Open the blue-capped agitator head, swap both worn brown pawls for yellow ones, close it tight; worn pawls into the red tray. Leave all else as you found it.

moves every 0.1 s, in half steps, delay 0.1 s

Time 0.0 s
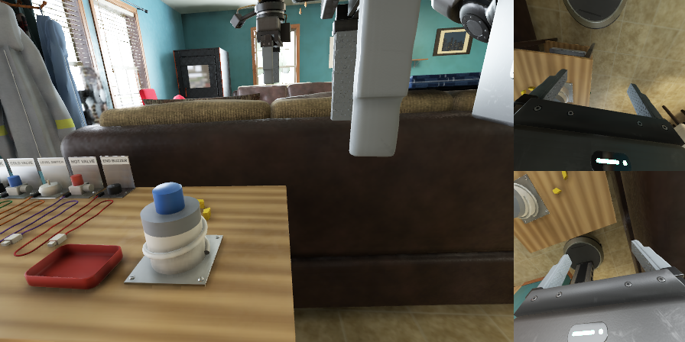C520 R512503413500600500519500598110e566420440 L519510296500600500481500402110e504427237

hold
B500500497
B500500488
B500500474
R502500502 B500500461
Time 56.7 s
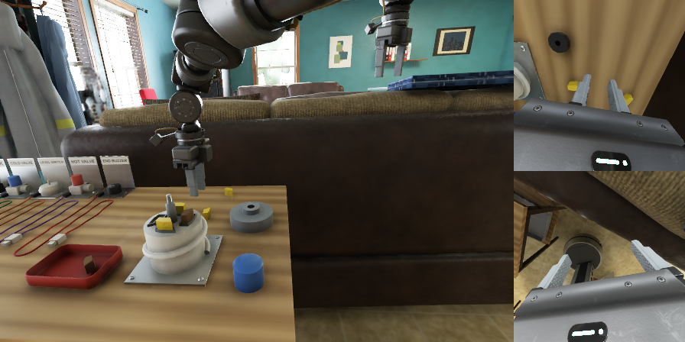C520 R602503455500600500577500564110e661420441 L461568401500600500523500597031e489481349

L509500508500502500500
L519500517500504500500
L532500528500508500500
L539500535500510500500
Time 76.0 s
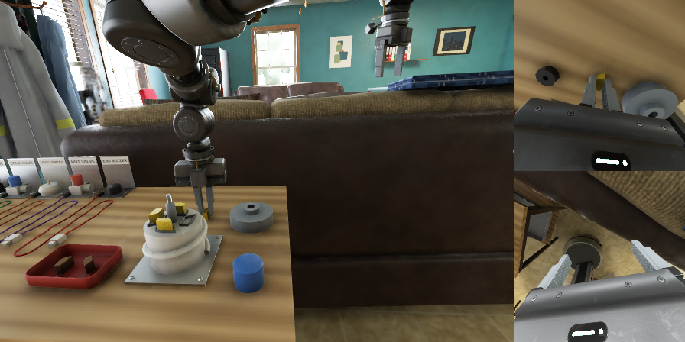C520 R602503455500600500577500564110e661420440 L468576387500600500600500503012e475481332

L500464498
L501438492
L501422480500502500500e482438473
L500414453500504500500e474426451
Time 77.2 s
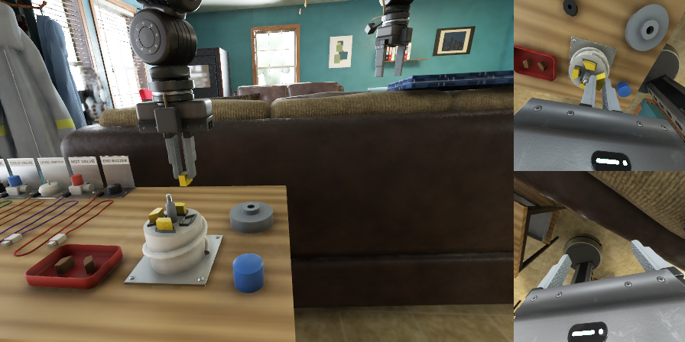C520 R602502455500600500577500564110e661420440 L469540352500600500600500492012e464450295

L499544480
L498544498
L498530502
L500514502
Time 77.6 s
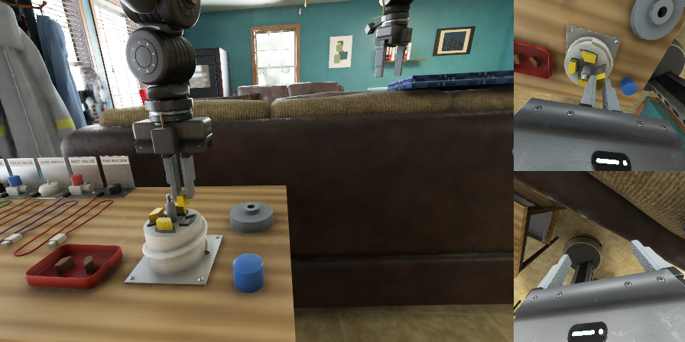C520 R602503456500600500577500564110e661420440 L468548349500600499600500492012e463454294

hold
hold
hold
hold
L500510500
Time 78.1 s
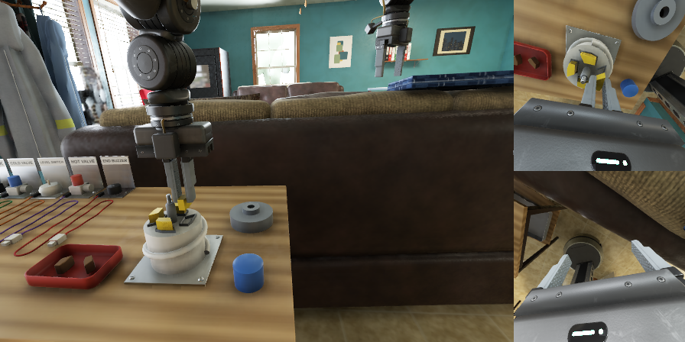C520 R602503456500600500577500564110e661420440 L468548349500600500600500492012e462455294

L502522498
L502528498
L500528500
L500524500
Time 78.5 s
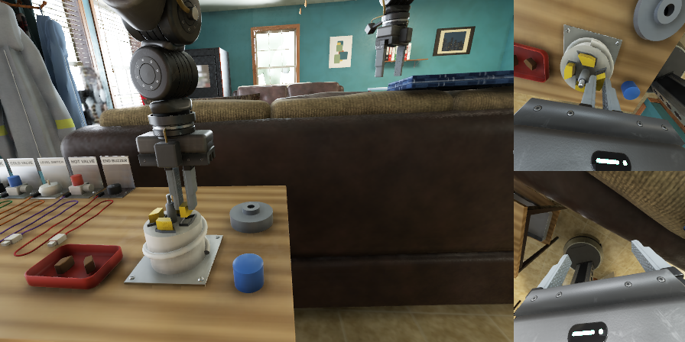C520 R602503455500600500577500564110e661420440 L469553349500600500600500492012e462458295

L500518500
L500510500
hold
hold
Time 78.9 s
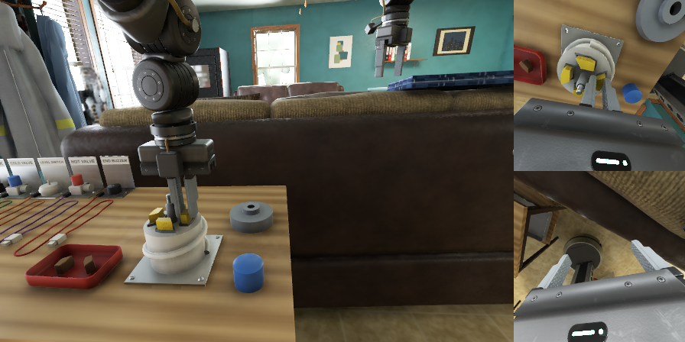C520 R602502455500600500577500564110e661420440 L469556349500600500600500492012e462459295

L500500500500500500510
L500500500500500500506
hold
hold
L500498500
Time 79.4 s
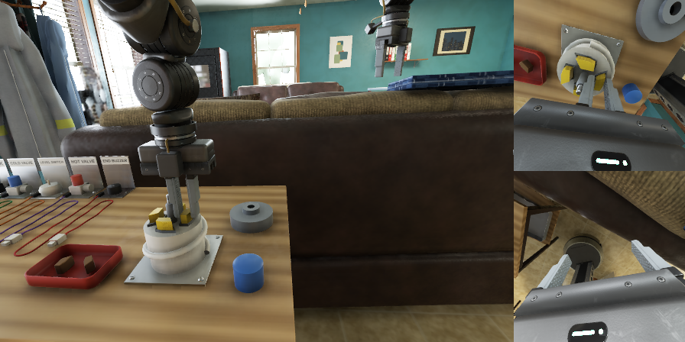C520 R602503455500600500577500564110e661420440 L469556349500600500600500492018e462459295

L500484500
L500466500
L500440500
L505426505500494500539
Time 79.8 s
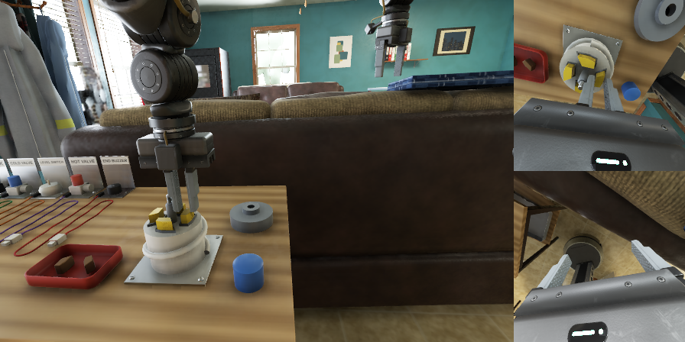C520 R602503456500600500577500564110e661420440 L469550349500600500600500492018e462456294

L524438524500466500500e511460516
L543470548500434500500e514478549
L558510567500408500500
L565540574500396500500
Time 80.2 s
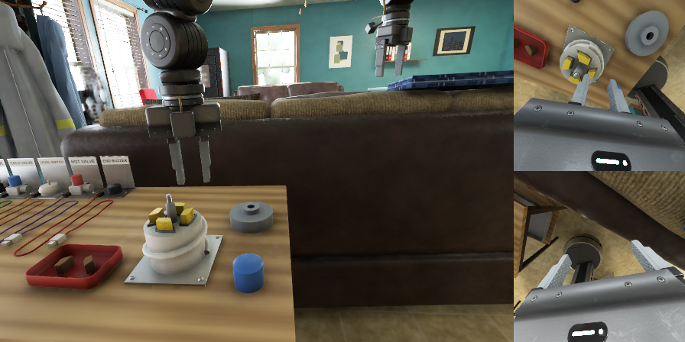C520 R602502455500600500577500564110e661420440 L476542357500600500596500529047e465452302

L565560574500392500500
L561566571500392500500
L556562562502400500500
L551554557502410500500e525546567
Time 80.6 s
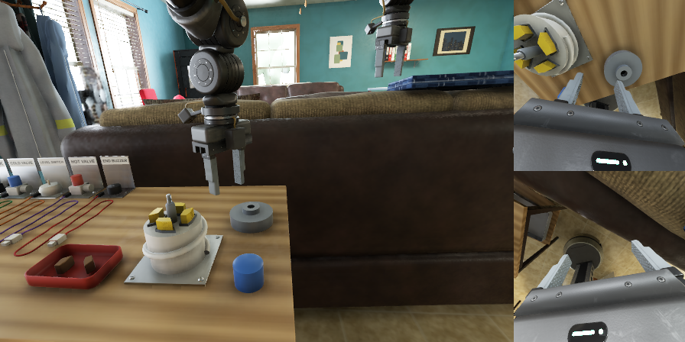C520 R602503455500600500577500564110e661420440 L488555372500600499552501586057e468462319

L543544546502426500500e522536552
L534536536500440500500e521532544
L522524524500458500500e512524526
L513516516502472500500e511518518
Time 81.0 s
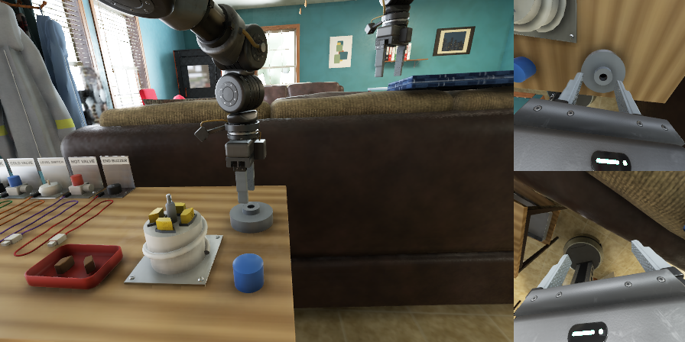C520 R602503456500600500577500564110e661420441 L495562379500600499511501599057e473469329

L507506509
L504502503500496500500
L500498500
hold
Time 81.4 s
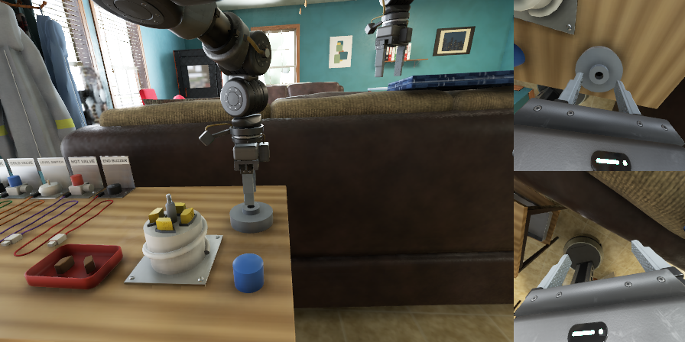C520 R602502455500600500577500564110e661420440 L496563381500600500505500600057e473470330

hold
L500514498
L500526498
L500534498
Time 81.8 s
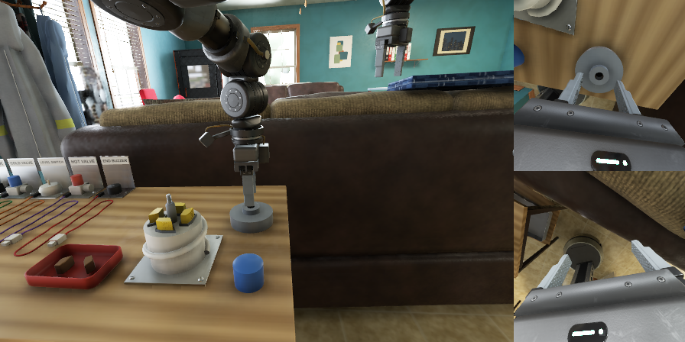C520 R602503455500600500577500564110e661421440 L496566380500600500505500600057e473472330

L500532500
L500526500
L500516500
hold
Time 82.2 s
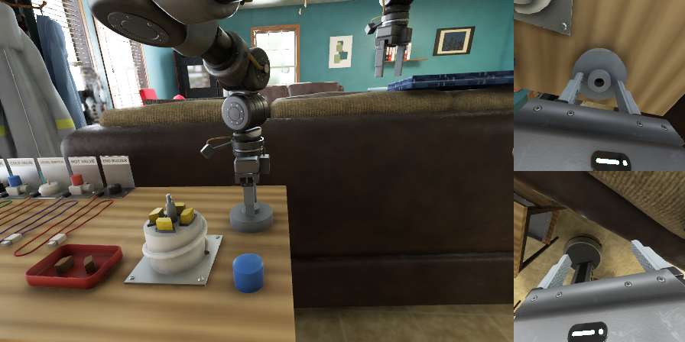C520 R602503456500600500577500564110e661421440 L496571380500600500505500600057e474475331

hold
hold
L500500500500500500460
L500500500500500500460
L500500500500500500460
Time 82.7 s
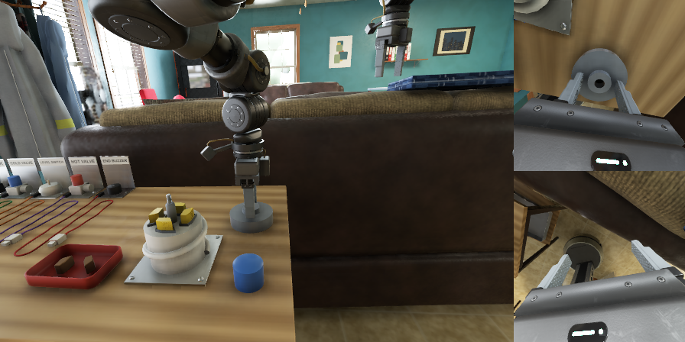C520 R602503455500600500577500564110e661421440 L496571380500600500505500600046e474476331

L500500500500500500460
hold
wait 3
L500484498
L498466498
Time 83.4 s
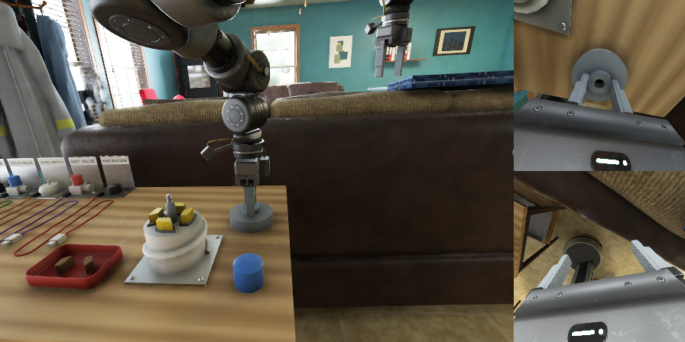C520 R602503456500600500577500564110e661421440 L496571380500600500505500600039e474475331

L495438495e492450486
L488422490e493424481
L468410472e485418459
L451412455e476430437
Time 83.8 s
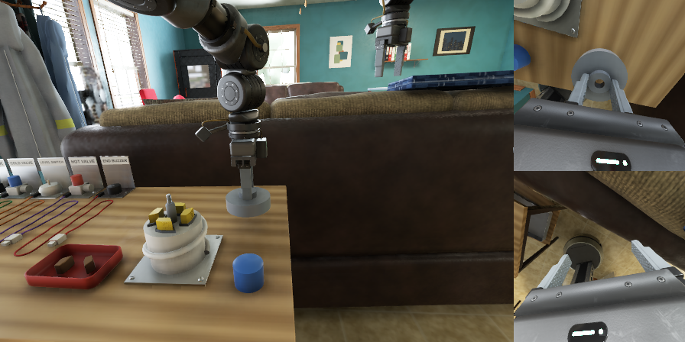C520 R602503456500600500577500564110e661420440 L493556378499600500505500600039e472463326

L437414443e475426421
L431418438e482424418
L428424435e484434414
L428432435
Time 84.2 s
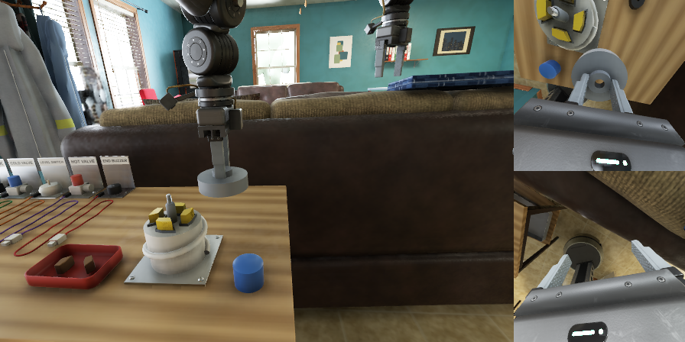C520 R602503455500600500577500564110e661420440 L480540366500600500505500600039e468449310

L426452435
L428474437500500500500
L436494445
L449504457
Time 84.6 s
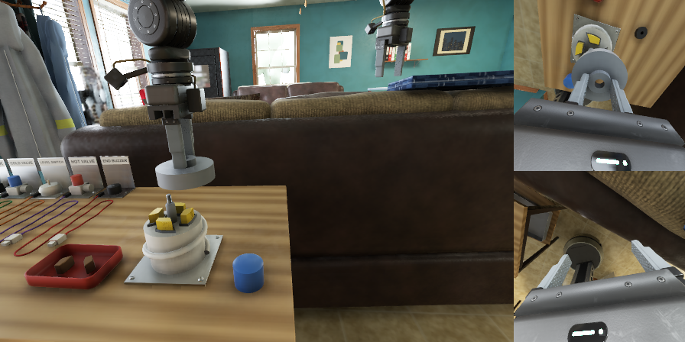C520 R602503455500600500577500564110e661420440 L466533353500600500505500600039e465446295

L470512473
L486516487
L496512497
hold
